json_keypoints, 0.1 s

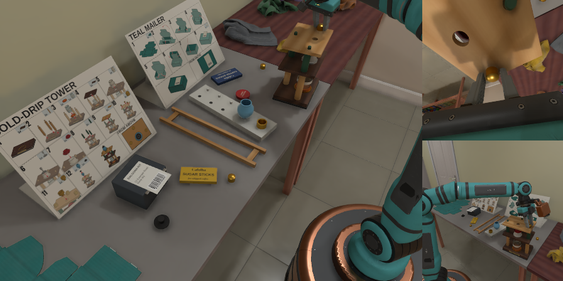R 572 -409 257, -6 -33 -94, 99 -17 0, 29. Camera 210 736 821, 42 -55 -72, -80 -60 0
{"arm": {"points": [578.8, -369.9, 369.9, 547.6, -405.2, 256.8, 596.1, -413.6, 256.8]}}

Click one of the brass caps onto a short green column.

{"arm": {"points": [578.7, -370.0, 370.8, 541.3, -404.4, 257.8, 602.4, -414.9, 257.8]}}
